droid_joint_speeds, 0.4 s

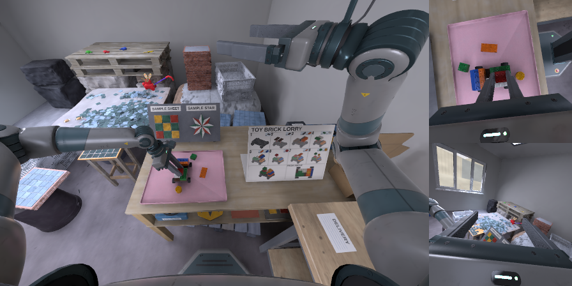R joints 65 30 -19 138 -120 77 28, 552 -60 630, 64 76 -7, 77 -64 9, 128. L joints 80 50 -105 114 -97 53 -25, 522 177 87, 2 -35 -94, -100 -3 0, 31. Torso joints 807. Head 0 47. Camera 135 1 712, 68 0 -73, 0 -100 0

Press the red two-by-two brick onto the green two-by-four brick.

[0.00, 0.00, 0.00, -0.01, 0.00, 0.00, -0.01, 0.00, -0.04, -0.02, -0.01, -0.05, 0.01, -0.02, -0.04, 1.00, -0.001, 0.00, 0.00]
